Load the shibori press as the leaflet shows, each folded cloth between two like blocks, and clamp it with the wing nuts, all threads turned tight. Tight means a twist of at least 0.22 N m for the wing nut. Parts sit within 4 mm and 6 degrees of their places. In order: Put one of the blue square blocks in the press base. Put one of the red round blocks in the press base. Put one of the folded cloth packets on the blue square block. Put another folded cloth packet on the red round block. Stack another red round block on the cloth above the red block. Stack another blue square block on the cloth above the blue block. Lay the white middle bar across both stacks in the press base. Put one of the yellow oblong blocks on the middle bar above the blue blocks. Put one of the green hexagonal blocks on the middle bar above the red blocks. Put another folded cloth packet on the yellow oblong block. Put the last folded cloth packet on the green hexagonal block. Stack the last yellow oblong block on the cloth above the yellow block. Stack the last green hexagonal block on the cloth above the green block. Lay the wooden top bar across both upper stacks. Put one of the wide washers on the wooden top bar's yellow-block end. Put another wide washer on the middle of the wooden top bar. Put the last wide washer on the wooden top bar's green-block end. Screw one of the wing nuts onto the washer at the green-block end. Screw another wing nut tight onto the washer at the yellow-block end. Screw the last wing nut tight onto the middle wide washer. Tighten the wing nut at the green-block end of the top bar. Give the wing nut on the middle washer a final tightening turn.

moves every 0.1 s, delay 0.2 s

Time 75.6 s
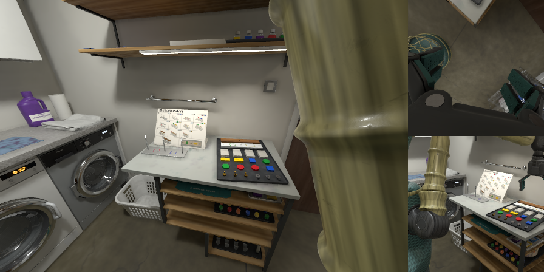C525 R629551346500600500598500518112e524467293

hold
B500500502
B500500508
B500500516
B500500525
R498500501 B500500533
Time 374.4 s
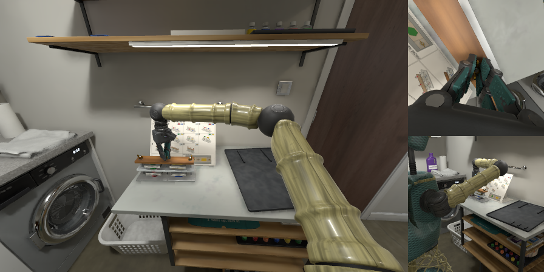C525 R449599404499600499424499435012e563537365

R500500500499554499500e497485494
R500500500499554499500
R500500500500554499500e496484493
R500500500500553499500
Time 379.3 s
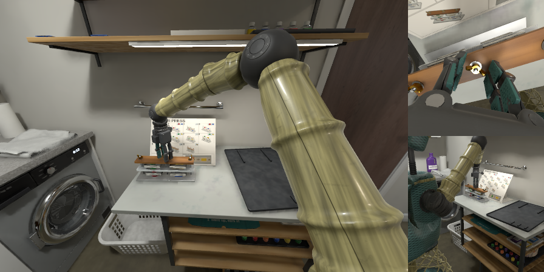C525 R449600404501600500591499459046e539496339

R500500500500442500500e522522520
R499500499500442500500
R500500500500444501500e519522517
R500500500500444501500
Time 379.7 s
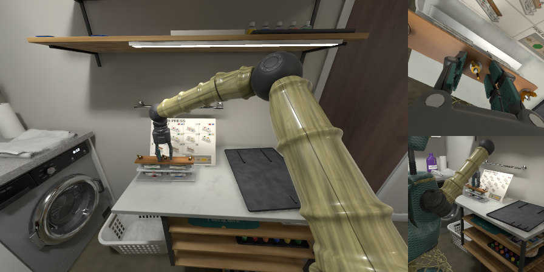C525 R449600404501600500590499543046e548505347

R500500500500444501500e516522515
R500500500501445500500
R500501500501445500500e513521513
R499500499500445500500
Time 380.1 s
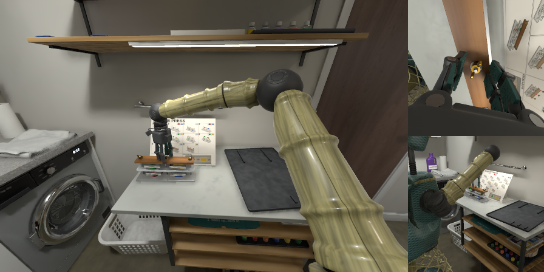C525 R450600404500600501528499596046e555514353

R500500500500446500500e510521512
R500500500500446501500
R500500499500447501500e509520510
R499500500500447501500
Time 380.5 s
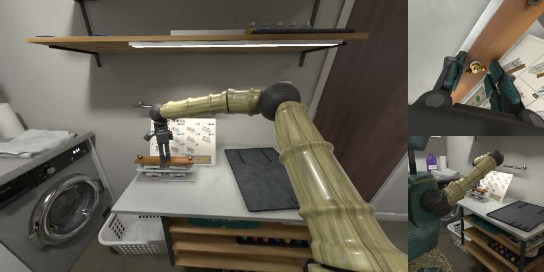C525 R449600404500600501449499586046e559523359

R500500500501447500500e505518508
R500499500501447500500
R500500499500446500500e504517507
R500500500500447500500
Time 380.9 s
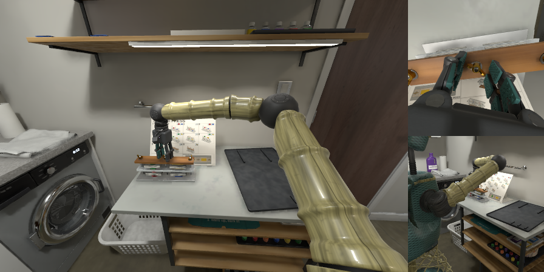C525 R449600404499600500403499524046e562531362

R500501500500447501500e503517507
R500499500501447501461e503517507
R500500499500459500500
R499500499500476500500
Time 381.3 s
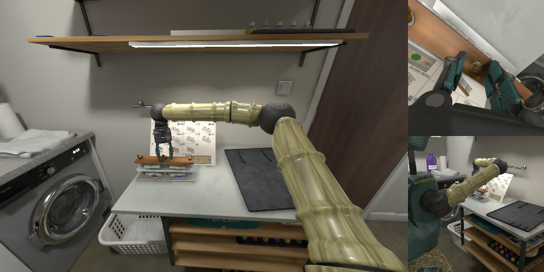C525 R449600404499600500415499447046e564538365

R499500499500490500500
hold
hold
hold
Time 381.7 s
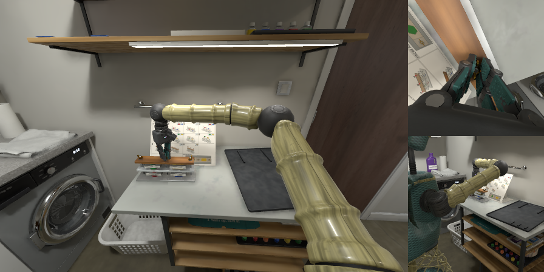C525 R449600404499600499429499430012e563539365

hold
R500500500500522500500e500496498
R500500500500545500500
R500500500500554499500e498486495
R500500500499554499500
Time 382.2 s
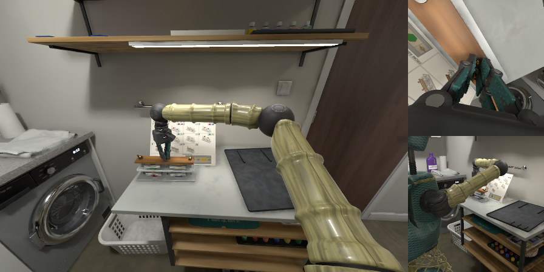C525 R449600404499600500410499455012e563536364

R500500500499554499500e496485494
R500500500500553499500
R500500500500553499500e496483492
R500500500500554499500
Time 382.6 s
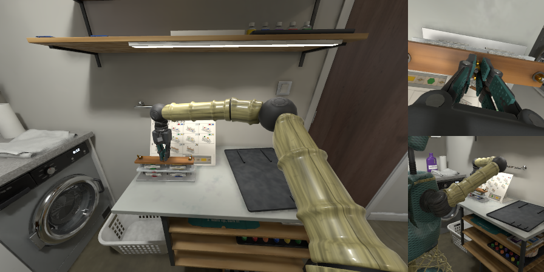C525 R449600404499600500406499533012e562530362

R500500500500553499500e493482492
R500500500499553499500
R500500500499553499500e491481490
R500500500499553499500
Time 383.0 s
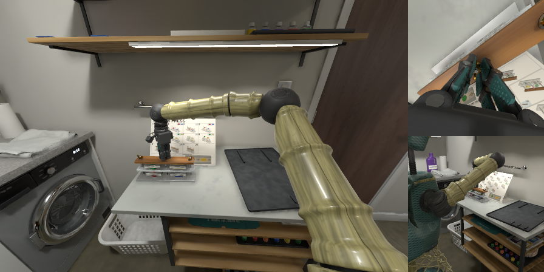C525 R449600404499600501458499591012e559523358

R500501500500554499500e489481489
R500501500500555499500
R500501500499555499500e486480487
R500501500499556499500e485481487
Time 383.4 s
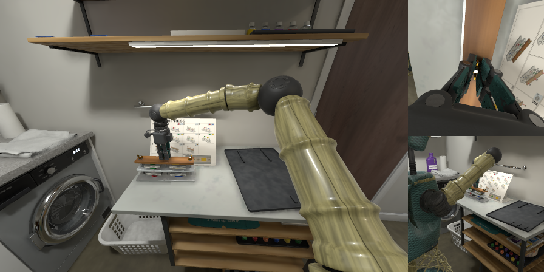C525 R449600404500600501537499593012e555514353

R500501500499556499500
R500501500500556499500e482479485
R500501500500556499500
R500501500499556499500e479480482
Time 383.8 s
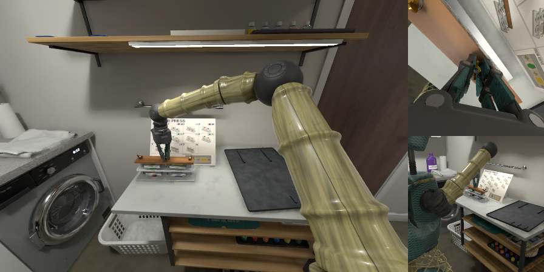C525 R449600404500600500594500535012e548505347

R500501500499556499500e478482482
R500501500500556499500
R500501500500556499500e475482480
R500502500499556498500
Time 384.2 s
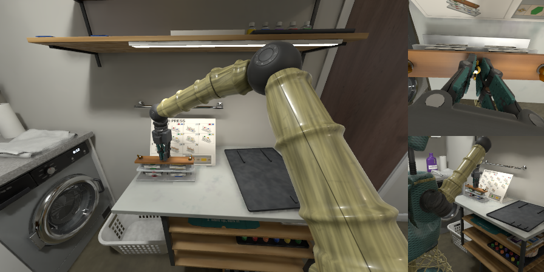C525 R449600404500600500589500454012e539497339

R500502500499556498500e471486479
R500502500500555498500
R500502500500555499500e469488477
R500502500500556499500
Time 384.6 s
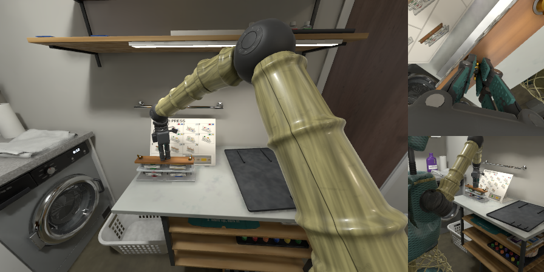C525 R449600404500600499525499403012e528490330

R500502500499556499500e466492477
R500502500499555498500e466495478
R500502500500545498500
R500502500500523499500
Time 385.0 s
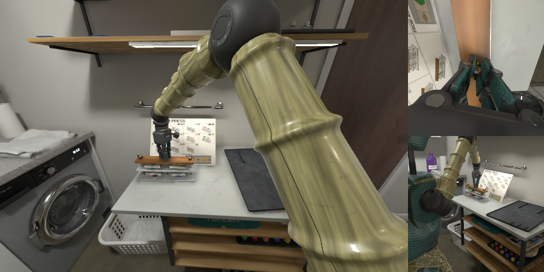C525 R449600404499600499445498417012e515486320

hold
hold
hold
hold
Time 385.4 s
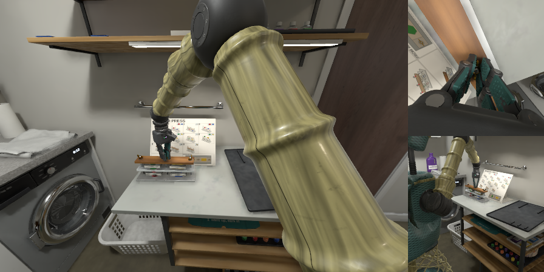C525 R449600404499600499429499430012e510486317

hold
R500500500500500500500
hold
hold
hold
R500500500500500500500
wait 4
R500501500500498500534
R500502500500491500500
R500502500500472500500
R500501500500453500500e528505520
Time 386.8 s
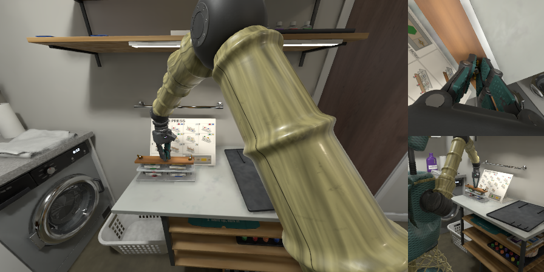C525 R449600404499600499430499428023e511486318

R500499500501445500500
R500499500500443501500e534509524
R499499499500443501500
R500500500500442500500e532513525
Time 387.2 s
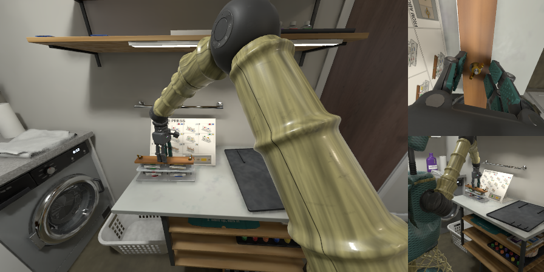C525 R449600404500600499492499400046e523489327

R500500500500443500500
R500500500500443501500e529517523
R500500500500443501500
R500500500501443500500e525519521
